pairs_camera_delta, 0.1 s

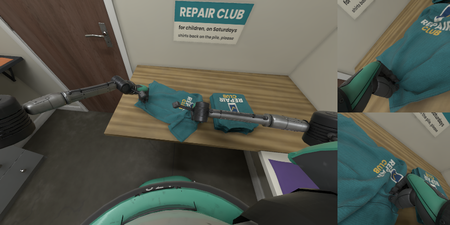R 137 27 624, -2 58 82, 35 -76 55, 0, tips 16 39 125, 21 53 126, 3 51 125, -13 47 121, -28 49 109. L -145 -74 694, -1 59 81, -51 69 -51, 0, tips 15 -36 124, 22 -51 126, 3 -49 124, -12 -47 122, -28 -49 109. Base. Head -9 49. Camera 534, 1 -59 -81

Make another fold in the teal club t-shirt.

R: position x=+1 y=-3 z=-4 rotation rx=+0.0 ry=-0.2 rz=-0.8 thumb thumb_x=+3 thumb_y=+32 thumb_z=-15 index index_x=-1 index_y=-19 index_z=-8 middle middle_x=+1 middle_y=-9 middle_z=-5 ring ring_x=+0 ring_y=+1 ring_z=+0 little little_x=+0 little_y=+0 little_z=+0 | L: position x=-1 y=-1 z=-4 rotation rx=+0.5 ry=+0.0 rz=+0.0 thumb thumb_x=+3 thumb_y=-30 thumb_z=-14 index index_x=-4 index_y=+19 index_z=-9 middle middle_x=+1 middle_y=+7 middle_z=-4 ring ring_x=+0 ring_y=+0 ring_z=+0 little little_x=+0 little_y=+0 little_z=+0 | base forward=+0 left=+0 turn_left=+0.0
